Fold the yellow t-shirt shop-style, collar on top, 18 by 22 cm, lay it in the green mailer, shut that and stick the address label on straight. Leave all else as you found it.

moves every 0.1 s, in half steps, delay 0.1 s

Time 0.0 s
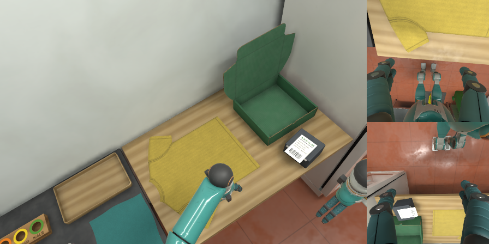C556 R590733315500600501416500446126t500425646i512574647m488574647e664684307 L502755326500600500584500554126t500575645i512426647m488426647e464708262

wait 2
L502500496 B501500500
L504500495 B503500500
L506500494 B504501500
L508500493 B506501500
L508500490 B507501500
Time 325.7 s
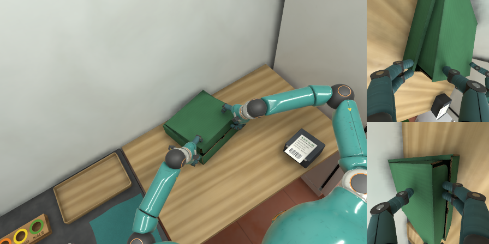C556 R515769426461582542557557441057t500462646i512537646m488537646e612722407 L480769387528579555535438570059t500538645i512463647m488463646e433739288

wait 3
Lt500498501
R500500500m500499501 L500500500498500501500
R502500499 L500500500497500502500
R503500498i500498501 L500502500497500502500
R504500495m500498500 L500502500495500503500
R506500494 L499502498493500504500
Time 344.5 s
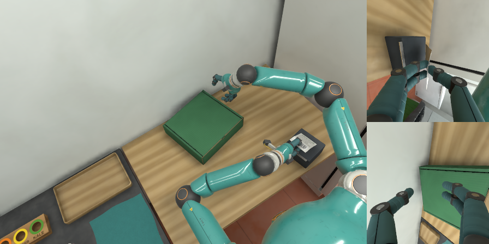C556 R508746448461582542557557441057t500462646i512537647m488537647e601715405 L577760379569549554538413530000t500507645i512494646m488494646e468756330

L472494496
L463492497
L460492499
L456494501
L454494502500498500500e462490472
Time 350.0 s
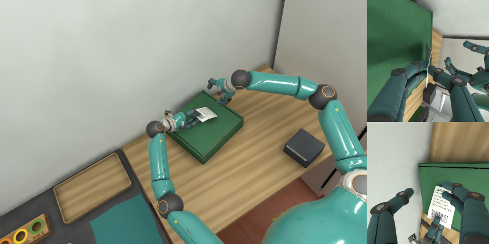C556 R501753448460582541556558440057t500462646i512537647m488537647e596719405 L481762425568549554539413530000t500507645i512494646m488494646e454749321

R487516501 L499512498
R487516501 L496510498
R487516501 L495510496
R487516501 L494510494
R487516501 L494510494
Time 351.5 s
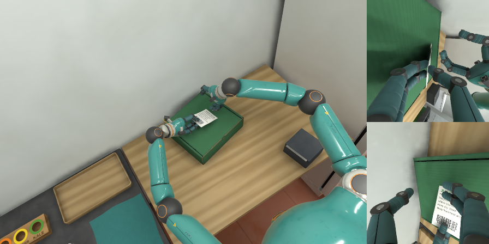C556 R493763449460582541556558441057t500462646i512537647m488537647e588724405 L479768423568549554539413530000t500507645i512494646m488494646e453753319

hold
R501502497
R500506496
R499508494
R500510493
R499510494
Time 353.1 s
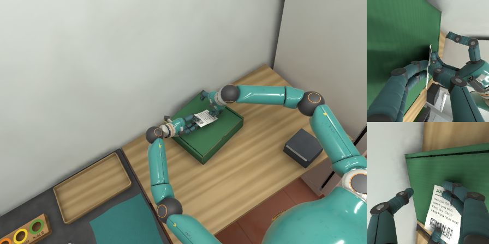C556 R492770446460582542556558441057t500462646i512537647m488537647e588727405 L479768423568549554539413530000t500507645i512494647m488494646e453753319

R500504500
R500504500
R500504500
R500504500
R500504500m500501500
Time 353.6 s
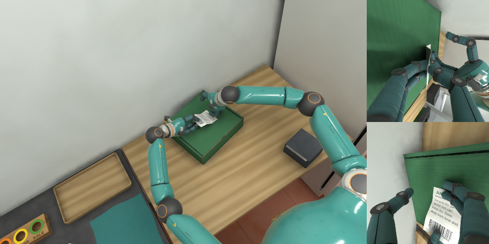C556 R492771446460582541556558441057t500462646i512537647m488536647e588728405 L479768423568549554539413530000t500507645i512494647m488494646e453753319

R500506500
Rm500502500
R498506501
R499508503i500501500m500503500
R500500500
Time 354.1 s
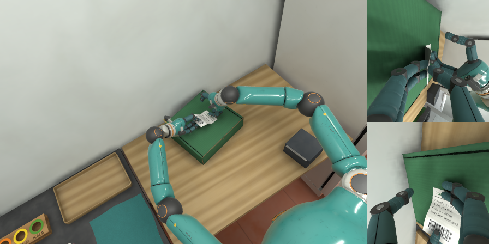C556 R492772446460582541556558441056t500462646i512536647m488535646e588728405 L479768423568549554539413530000t500507645i512494647m488494646e453753319

Rm500504501
hold
hold
Li500508496m500505498
Rm500503500
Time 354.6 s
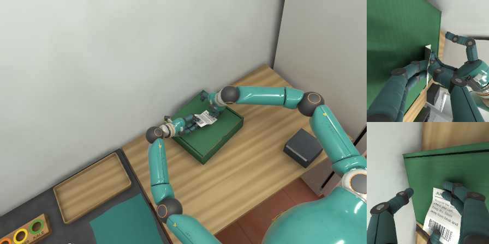C556 R492771446460582541556558441057t500462646i512537647m488536647e588728405 L479768423568549554539413530000t500507645i512494647m488494646e453753319

R499502503 Lt500492496i500506497m500504498
Rm500504500 Lt500497499i500502500m500501500
R500504500 Lt500501500i500499500m500499500
L500498500t500502500i500498500m500498500
R500504500 Lt500503500i500497500m500496500
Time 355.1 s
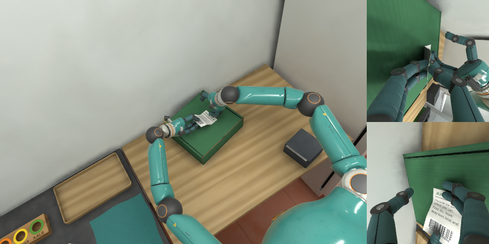C556 R492772446460582541556558441057t500462646i512537647m488537646e588728405 L479768423568549554539413530000t500509645i512492647m488493646e453753319

L497498499t500504500i500496500m500495500
Rm500503501 L495498496t500506500i500492499m500491500
Lt500505500i500492499m500491500
L495500496m500493500
Rm500504501 L492500495498498501500
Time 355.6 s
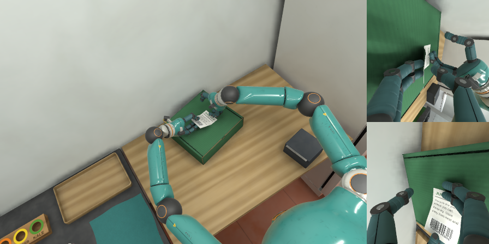C556 R492772446460582541556558441057t500462646i512536647m488536646e588728405 L478768422568549554539413530016t500515645i512482647m488482647e452753318

L489500493i500500499
L486500488498498501500i500502499m500500499
Ri500501500 L484500486497498502500m500501499
R501504502 L484500486i500503499m500502499
L484500486498498504500i500504500m500503500
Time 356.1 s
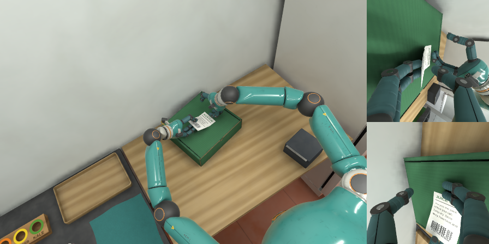C556 R492772446460582541556558441057t500462646i512536647m488537647e588728405 L475768420567551554539414533017t500516645i512482646m488482646e450752315

L486502485m500503500
Ri500502500 L489500486498498501500
L486500485495496503500
L486500485494494506500
L487500482492492510500
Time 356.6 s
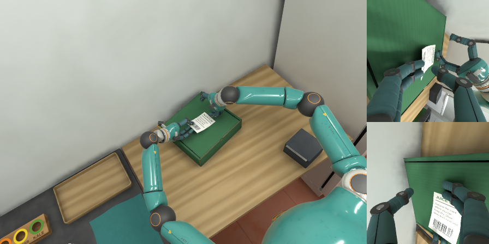C556 R492772446460582541556558441057t500462646i512537646m488537647e588728405 L471768415563555555541417537014t500516645i512485646m488484646e446752311

L488500479488490512500
L487498478488488512500
Ri500502500 L488500477488488512500
L488500477488490512500
L490500476487490510500
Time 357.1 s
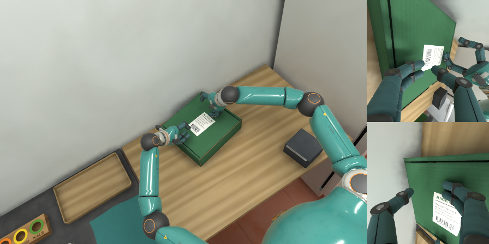C556 R492772446460582541556558441057t500462646i512537646m488537647e588728405 L467768409550567554545426550014t500516645i512485646m488484646e441748305

L490500476489490509500
Rm500504500 L491500477491490508500
L492500484494494506500
L495500491496496505500
hold
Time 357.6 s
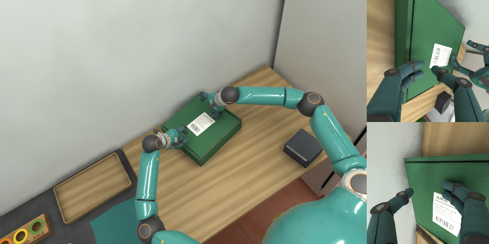C556 R492772446460582541556558441058t500462646i512537646m488537647e588728405 L465768404541574553546433558014t500516645i512485646m488484646e438745301

Ri500502501
L500502500
Rm500503500
hold
Ri500503500
L499502498500502500500
L497504495497508502500
L496506493495510503500
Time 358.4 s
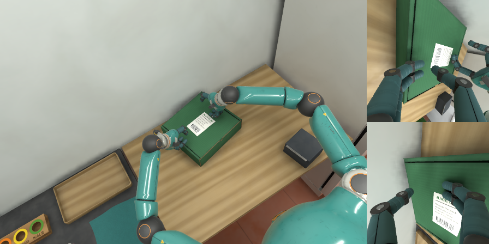C556 R492772446460582541556558441058t500462646i512537646m488538646e588728405 L465769404542575552547434558014t500516645i512485646m488484646e439744301

L497506495497510502500
L494506494497510502500
Rm500502501 L494506494497508502500
L494506494495508503500
Ri500503501 L495508496498508504500
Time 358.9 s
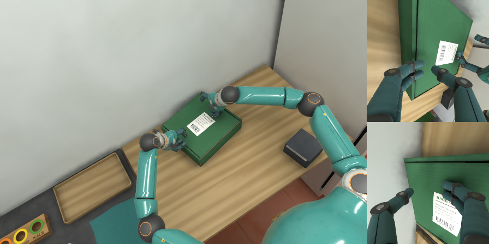C556 R492772446460582541556558441058t500462646i512537646m488538646e588728405 L463771402544578545554437556014t500516645i512485646m488484646e439744303

L496508498
L496508498498502501500
Rm500502500 L497504499
L498504501
hold
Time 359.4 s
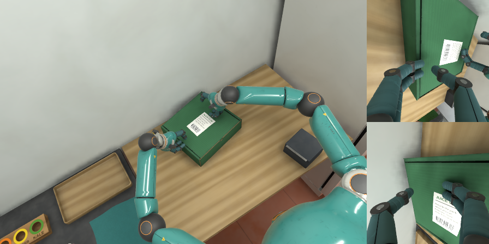C556 R492772446460582541556558441058t500462646i512537647m488537647e588728405 L462772401545579542557438555014t500516645i512485646m488484646e440744303

Ri500503500m500501500 L501504502
L501504502
L500506500
hold
L500504500
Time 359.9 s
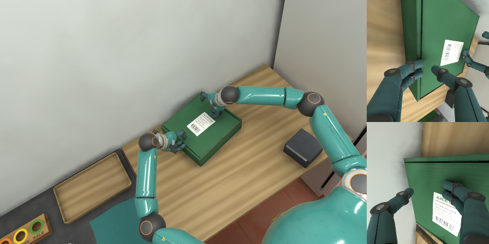C556 R492772446460582541556558441058t500462646i512537647m488537647e588728405 L462773401545579542557439555014t500516645i512485646m488484646e440745303

hold
L498504501
L499504503
L501504502m500500501
L501506502
Li500499501
L501508502
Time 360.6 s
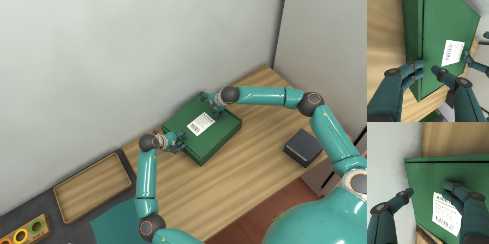C556 R492772446460582542556558441058t500462646i512537647m488537647e588728405 L462774401544579543557438555012t500516645i512487646m488487646e440745303

Li500498501m500498501
R500502500m500501500 L500500500i500497501m500497501
Ri500504500 L501500502
Lm500496501
Li500497501
hold
Li500497501m500497501
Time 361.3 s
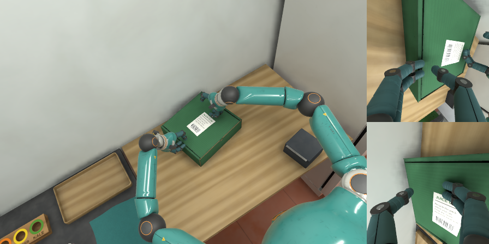C556 R492772446460582542556558441058t500462646i512537646m488537647e588728405 L462774401544579543557438555014t500516645i512485647m488485647e440745303

Rm500501500
R498500501i500503501m500500501 Lm500497501
R497498499 L501506502
R494498494i500503501
R491498489m500500499 L500508500
R487502487 Lm500496501
R486504485i500501500
